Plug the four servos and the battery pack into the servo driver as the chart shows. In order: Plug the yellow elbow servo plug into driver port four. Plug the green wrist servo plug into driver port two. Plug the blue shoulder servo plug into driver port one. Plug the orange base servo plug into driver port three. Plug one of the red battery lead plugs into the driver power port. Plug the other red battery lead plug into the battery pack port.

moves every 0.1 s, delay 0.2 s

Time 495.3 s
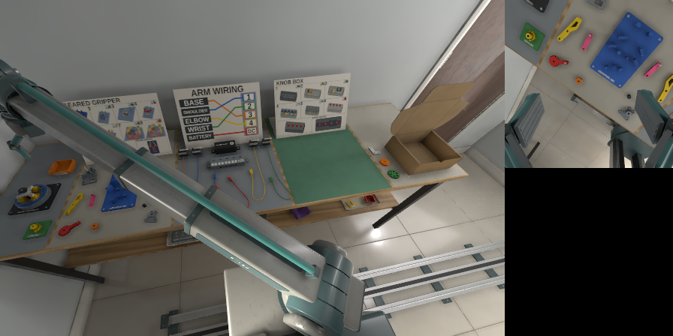C552 R342608353475597500568517572096e377561343

hold
B500498502
B500492507
B500484515
B500476522
B499468529
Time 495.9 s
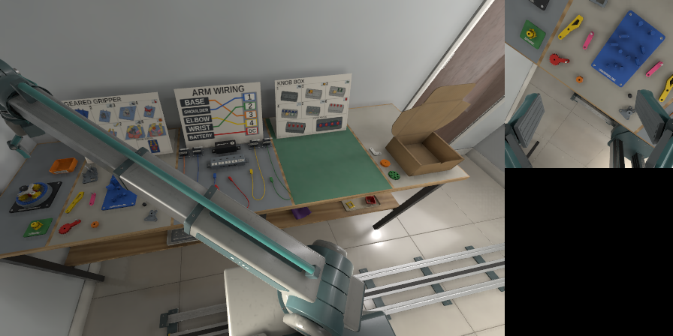C552 R342608353476597500568517572096e377561343

B498461536
B497454542
B495448546
B493443550
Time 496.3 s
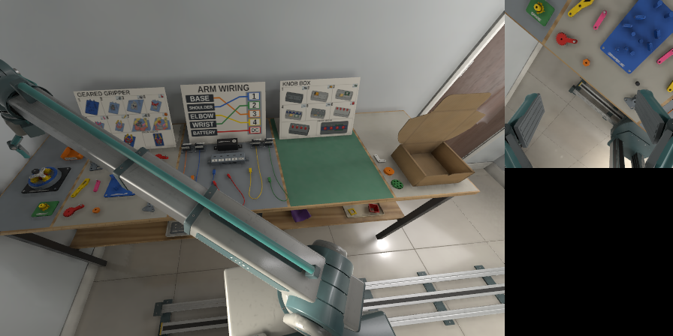C552 R342608353476597500568517572096e377561343

B490439554
B487436558
B484434560
B480433561
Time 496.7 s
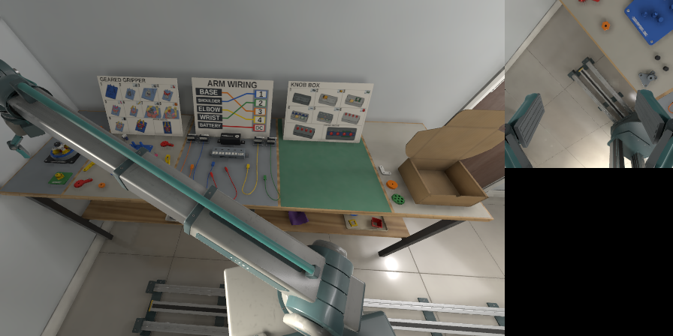C552 R342608353476597500568517572096e377561343

B476434560
B474437559
B473440558
B471444556
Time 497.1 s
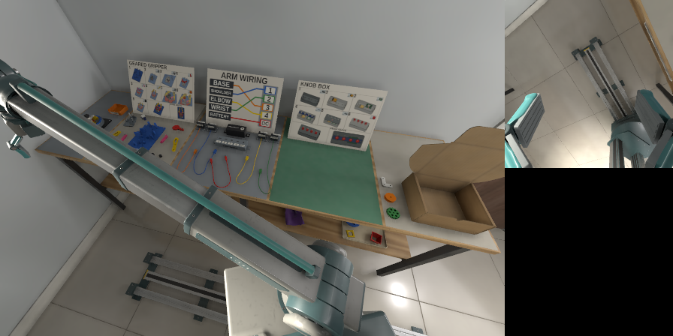C552 R342608353476597500568517572096e377561343

B471449552
B472455548
B473462543
B476468537
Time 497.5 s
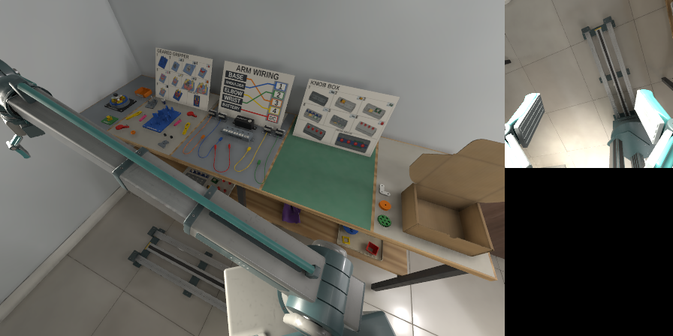C552 R342608353476597500568517572096e377561342

B479474530
B483480524
B488486517
B493492510
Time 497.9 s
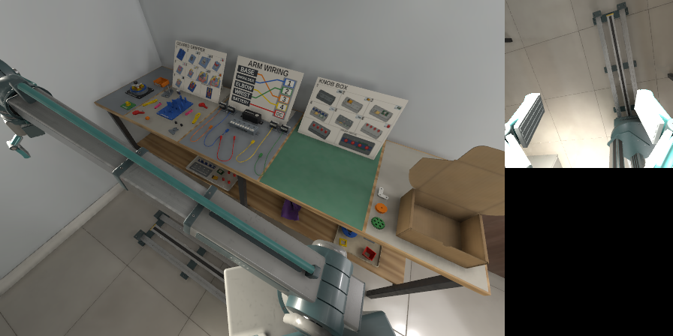C552 R342608353475597500568517572096e377561343

hold
hold
hold
hold
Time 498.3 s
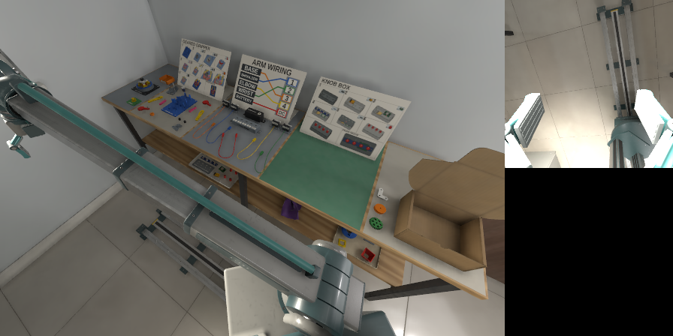C552 R342608353475597500568517572096e377561342

hold
hold
R505502503501501500460
R513503507502503500460
R525506513504506500460
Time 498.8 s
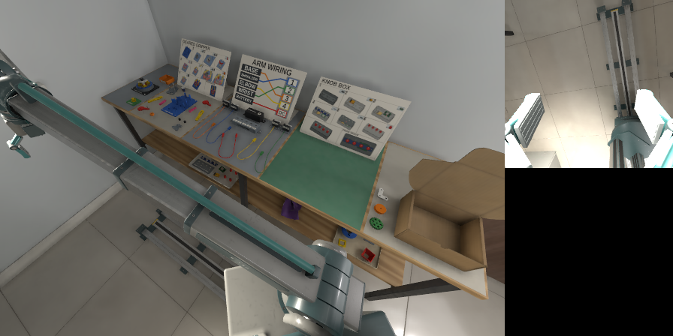C552 R342608353475597500568517572096e378561343

R536509518507509500460
R545512523509511499464
R551513527510512499500
R554514529510513499500
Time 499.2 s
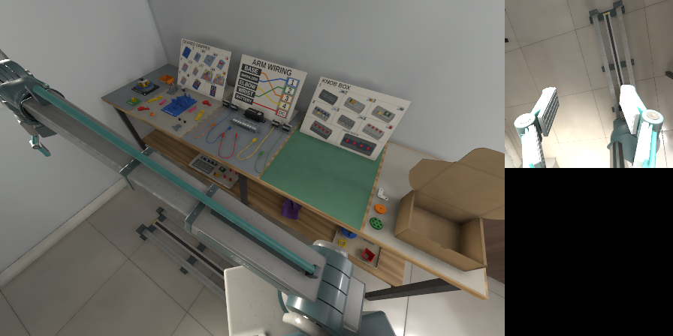C552 R352610358476597508573513567054e388564342

R555514529510513499500
R556514529510514499500
R555514529510514499500
R555515529510514499500
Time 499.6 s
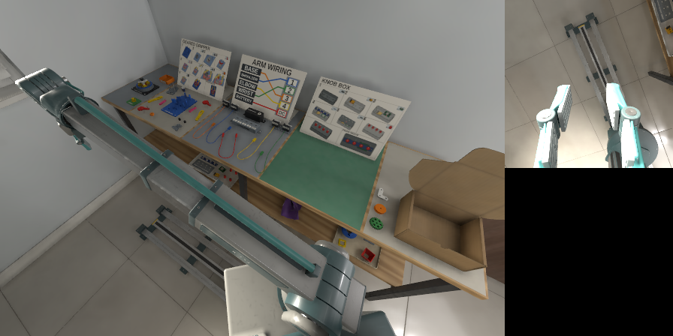C552 R372615369480595523583504555039e406570343

R555515529511513499500
R555515529511513499500
R555515529511513499500
R555515529510514499500
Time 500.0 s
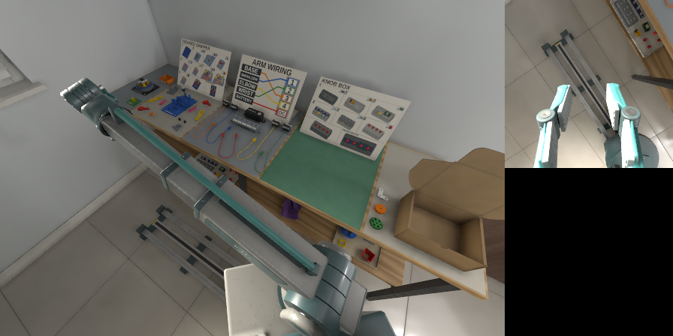C552 R392621379486591538592498540039e422578344

R554515529510514499500
R554514529510514499500
R554515529511513499500
R555515530511513499500
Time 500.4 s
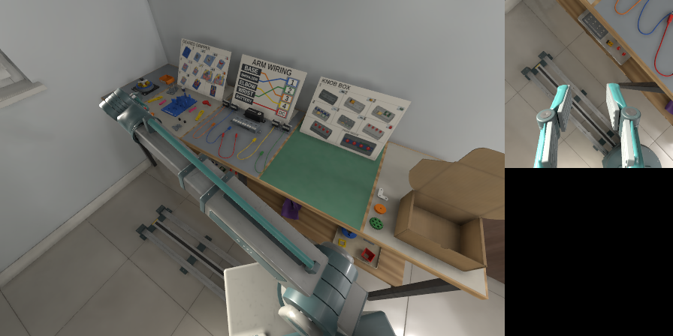C552 R412626390494586551597493523039e436585346

R555515530511513499500
R554515529510514499500
R554515529510514499500
R554515530510514499500
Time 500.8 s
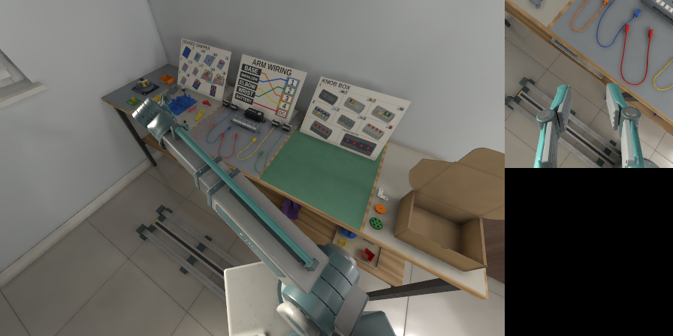C552 R432632401504578562599490505039e449594349

R554516530511513499500
R554515530511513499500
R554515530510514499500
R554515530510514499500
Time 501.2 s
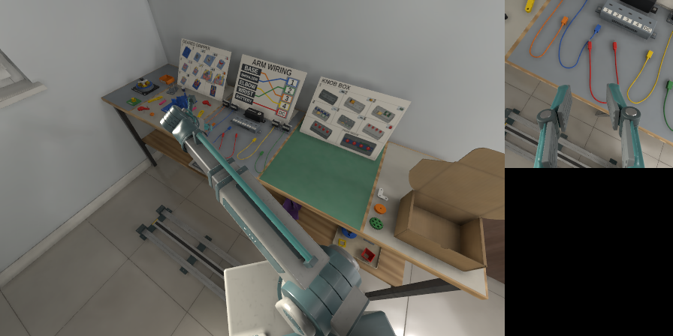C552 R452638412516569570599490487039e460603354

R553516530510514499500
R552517529510513499500
R550517528510513499500
R544520525509512499500
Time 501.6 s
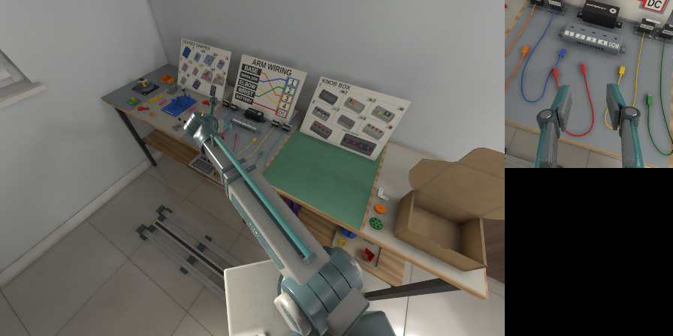C552 R472643423530560574595492469039e470613361

R536524521508511499500
R528528517507509499500
R522531513506508499500
R519533511506508499500
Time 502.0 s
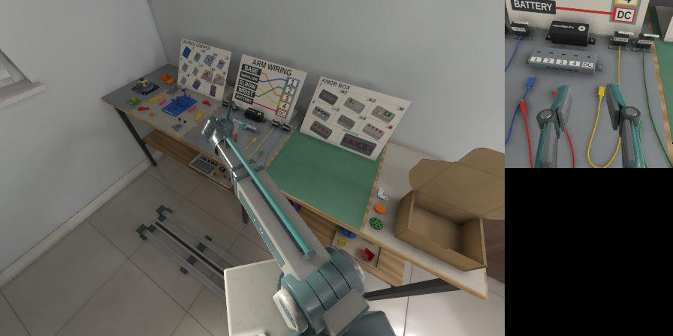C552 R487651431541551575589495455039e477623367

R518533510505507500500
R516530510505506500500
R514526508504506500500
R511520506503505500500
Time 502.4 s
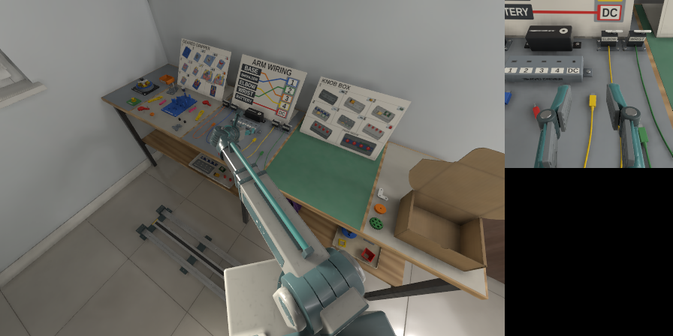C552 R495663436548546575584498447039e479636371

R508514504502503500500
R504508502501502500500
R502503501
hold
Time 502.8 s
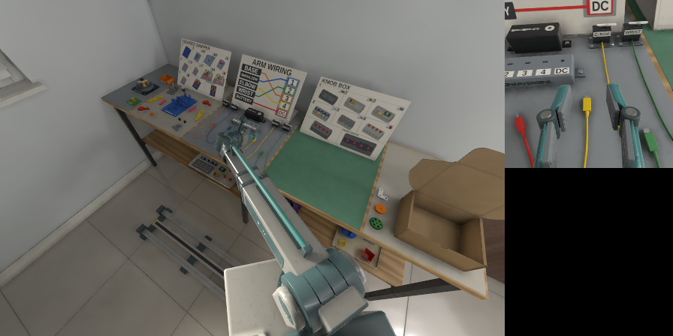C552 R499670438552542574582500442039e480642374

R500500500
hold
R499500500500500500481
R500502501
R500505503
R501510505500499500500
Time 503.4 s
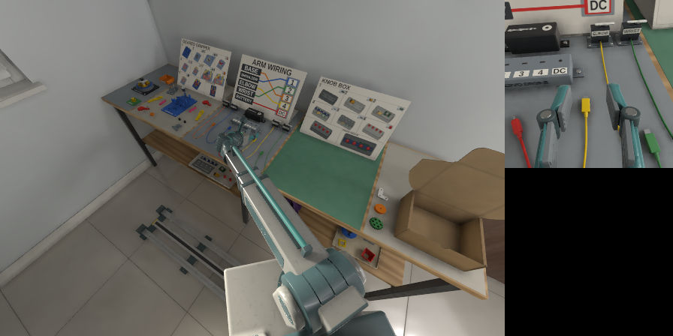C552 R499670438553542573581500441039e480642374

R502515507
R502518508
R502519509
R502519508
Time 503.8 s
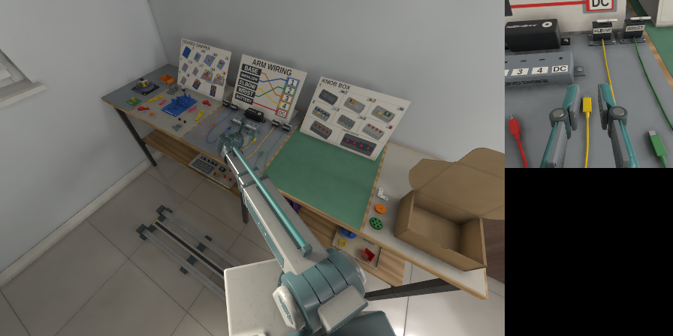C552 R499674440553542574581500442020e480646376

R502518506
R502516504
R501515502
R501511501
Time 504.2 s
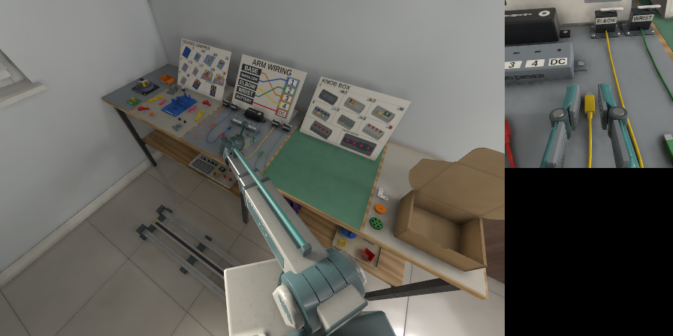C552 R500681443553542574582500442020e480652379

R500507501
R500504501
R500502500
hold
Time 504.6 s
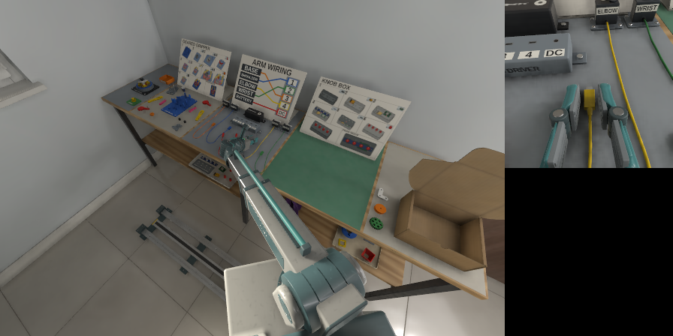C552 R500685443553542574582500442020e481655379

R500500500500499500480
R500500500
hold
hold
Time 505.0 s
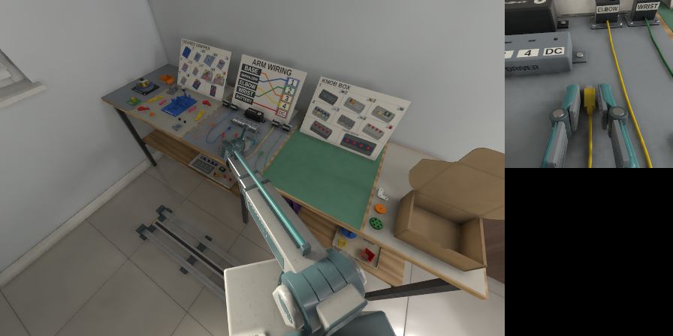C552 R500685443552542574582500443020e481655379

hold
hold
hold
hold
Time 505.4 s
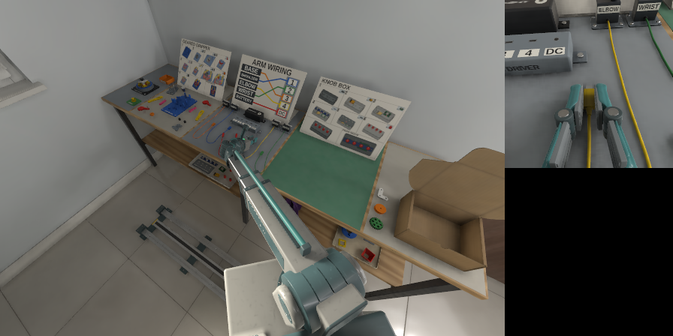C552 R500685443552542574582500443012e481655379

R500497500498500501500
R499493499496500503500
R499486498492500505500
R498480498488500508500
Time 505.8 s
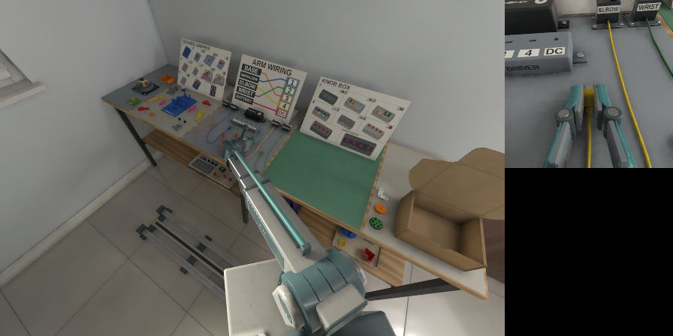C552 R500685443552544574582500443012e481653379

R498477500485500510500
R498476503483499512500
R499479507482499512500
R500482511481499513500
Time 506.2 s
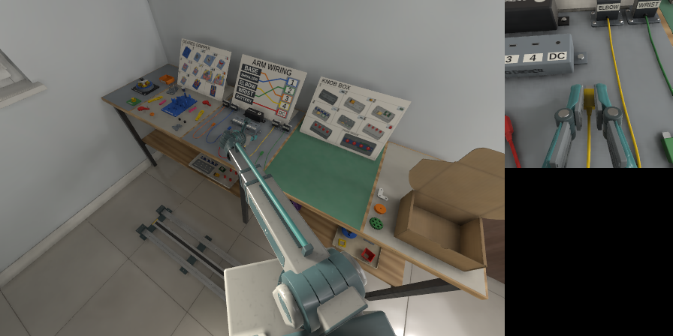C552 R499678443546559566582499443012e484638383

R500485514481499513500
R500488517481499513500
R500490519482499512500
R500492520482499512500
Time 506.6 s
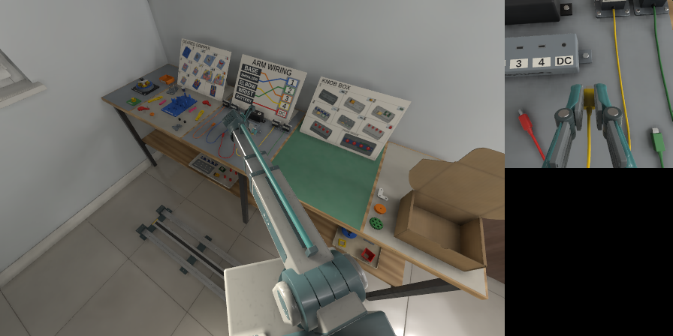C552 R499671447534580550583500444012e489624397

R500493520481499512500
R500493520481500513500
R500495521481500513500
R500496521481499512500
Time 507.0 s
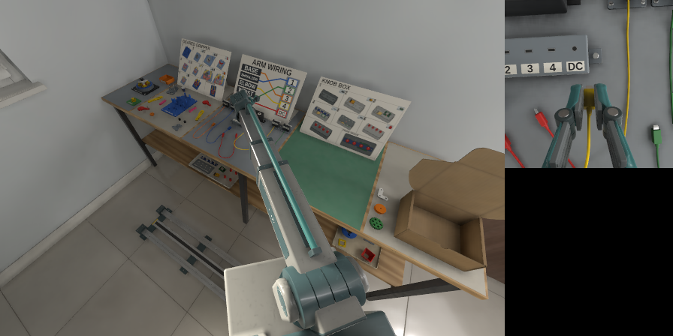C552 R499668454520593530584499445012e495615415

R500497521481499512500
R501498521482499512500
R500500521482500513500
R500501521481500513500
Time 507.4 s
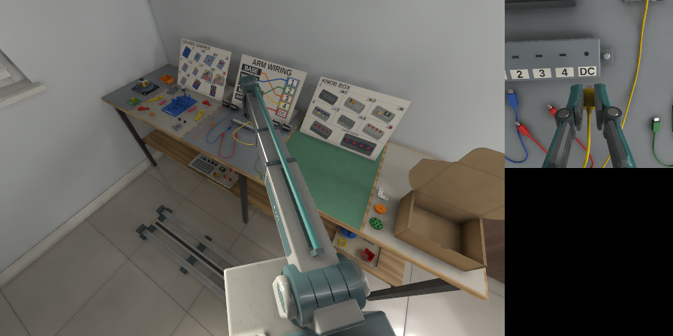C552 R499667461505600507584500446012e502611435

R499502521481499513500
R500503521481499512500
R500505520483499511500
R501508517485500510500
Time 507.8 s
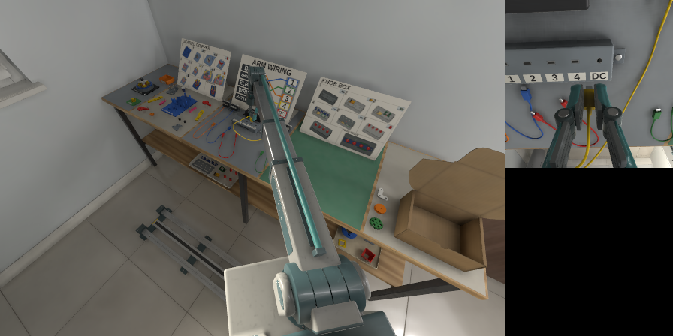C552 R499667469489598483584501446012e510613456

R500511513489500508500
R500513508493500505500
R500512504496500503500
R500508501
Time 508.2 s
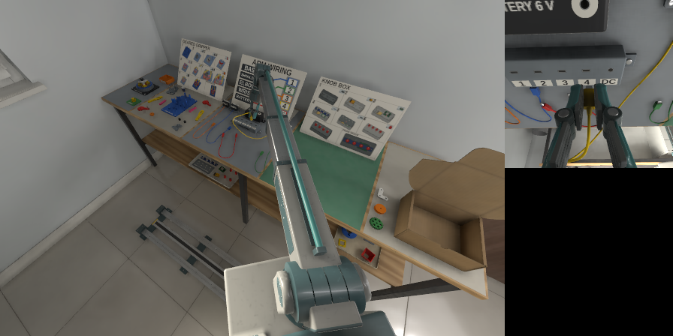C552 R499670475478592467585501447012e515619470

R500504500
hold
hold
hold
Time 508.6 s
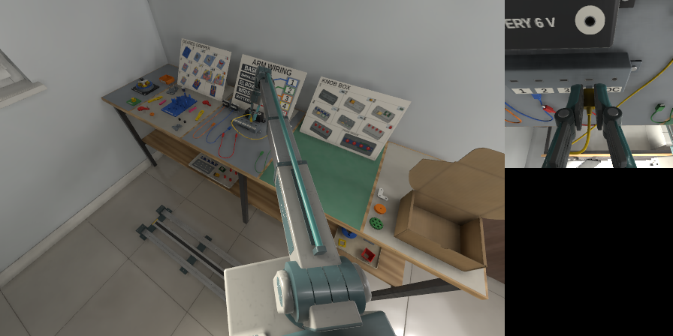C552 R499673475476590464585502447012e515622471

R500501500
R500503500500499500500
R500504501
R500506501
R500506500
R500507500
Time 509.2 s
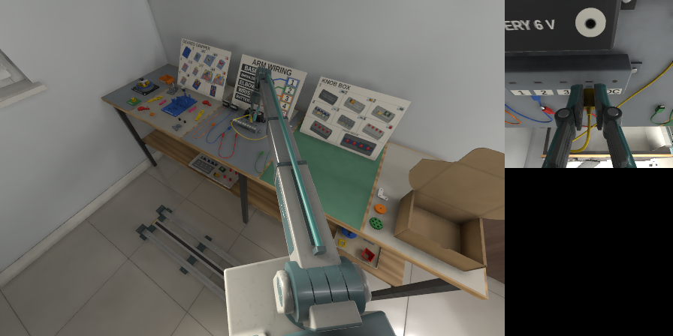C552 R499674476476590464585502447012e515623471

R500506500
R500508500
R500509500
R500511500
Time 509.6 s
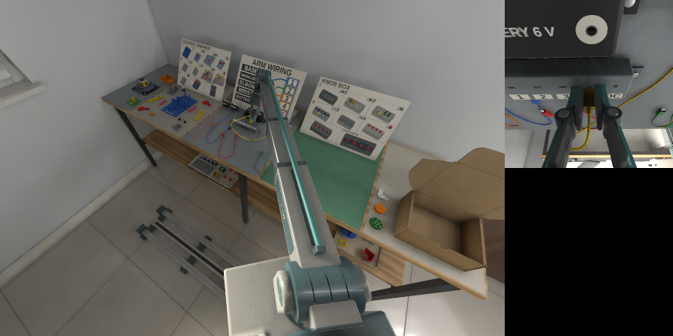C552 R499675476476590464585502447012e515624472

R500511500
hold
R500506500
R500504500
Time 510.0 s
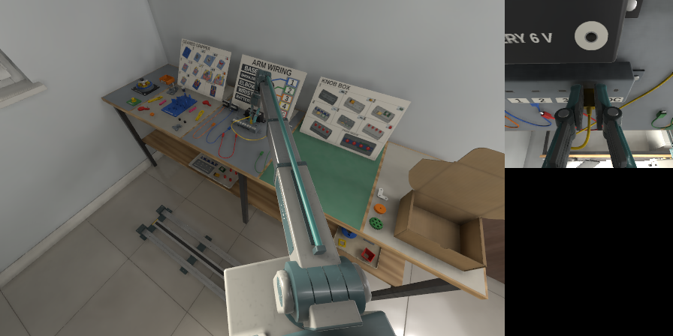C552 R499677476476590464585502447012e515626472

R500502500
R500500500
R500499500
hold
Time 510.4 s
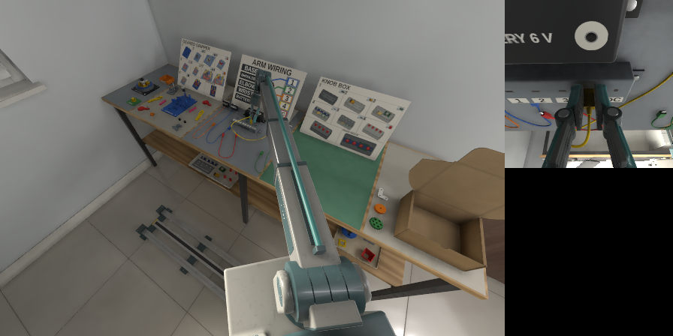C552 R499677476476590464585502447012e515625471

hold
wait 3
R500498501
hold
hold
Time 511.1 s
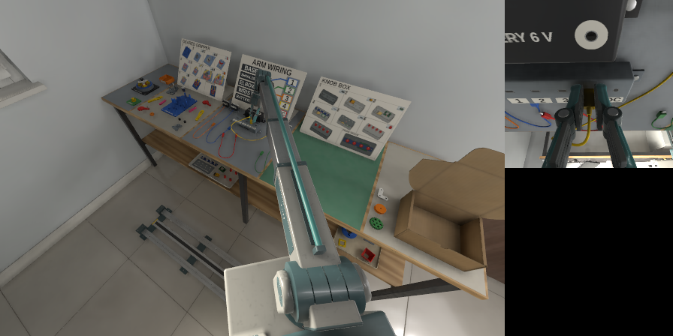C552 R499677475476590464585501447012e515625471

R500500500
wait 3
R500500500500500500510
R500500500500500500508
hold
hold
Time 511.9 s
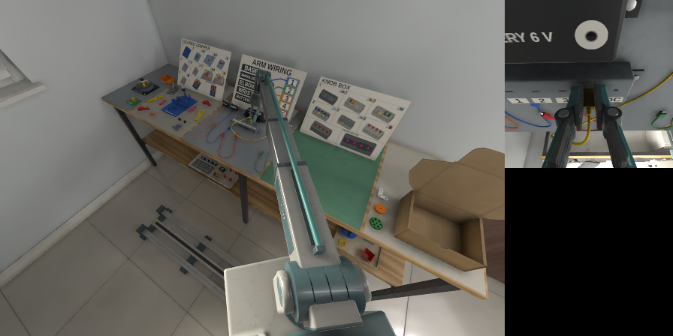C552 R499677476476590464585501447015e515625471

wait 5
R500501499
hold
hold
hold
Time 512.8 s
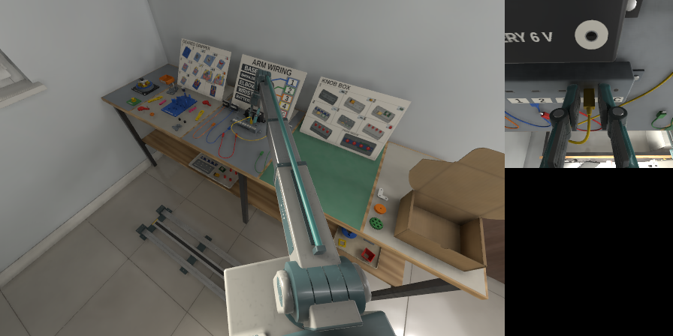C552 R499677475476590464585501447020e515625471

R501495503
R503488505
R505480507501500499500
R507474505503500498500
R508473497506500496500
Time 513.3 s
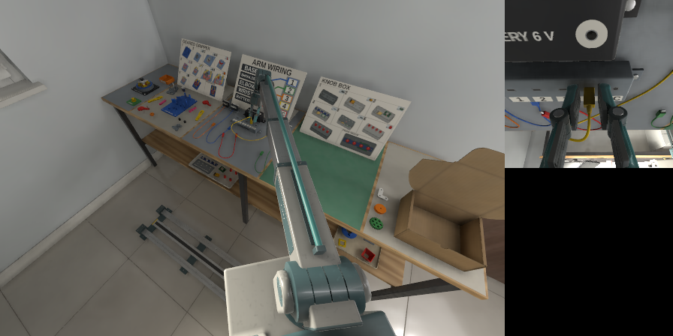C552 R500674476476590464585502447020e516622472

R508475488510500494500
R506483478514500491500
R504490471518500490500
R503495467519499489500
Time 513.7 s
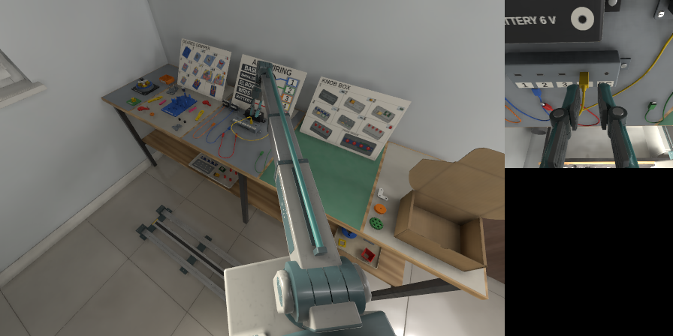C552 R503665475482594472585501447020e515612463

R503498465520499488500
R502499466520499488500
R503499465520500488500
R503499465520500488500
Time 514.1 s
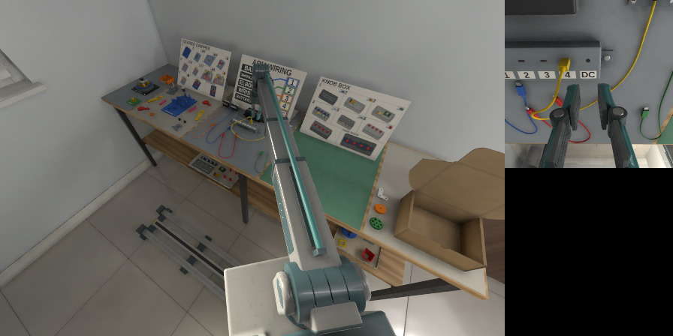C552 R504663463496600496586502449020e509608437

R503500465520500488500
R502502466519500488500
R502503466519499489500
R502504466520499489500
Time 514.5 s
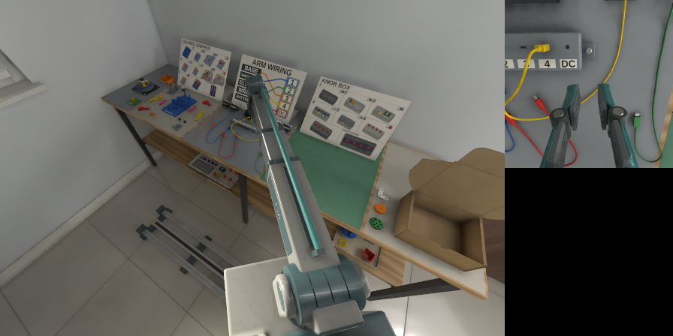C552 R505663450511597521586502449020e503610411

R503505465520499488500
R503506465520500488500
R503506466519500488500
R503506466519500489500
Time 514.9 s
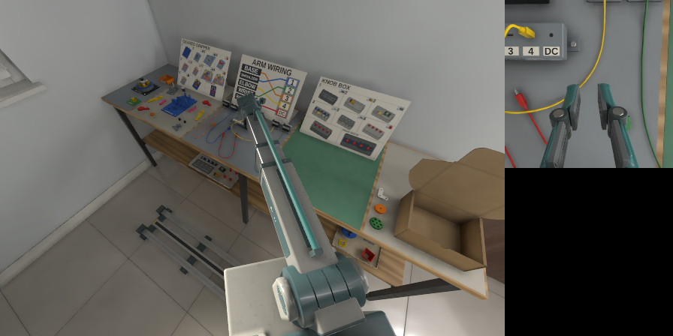C552 R506665438524587544587501450020e498618386

R503507466519500489500
R503509467520500488500
R502511469520499488500
R501514473518499489500
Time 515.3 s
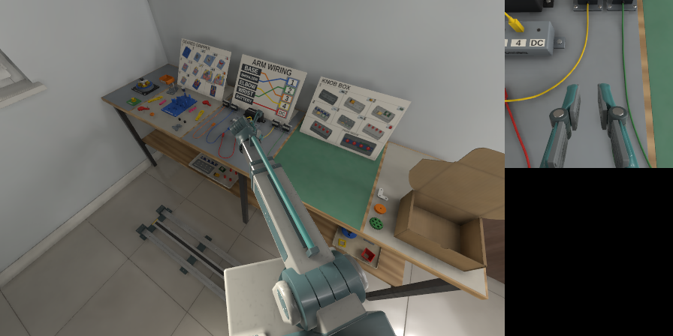C552 R507667425535569563587501450020e495629363

R501516478516499491500
R502515485512500493500
R501512490508500495500
R501507495504500497500
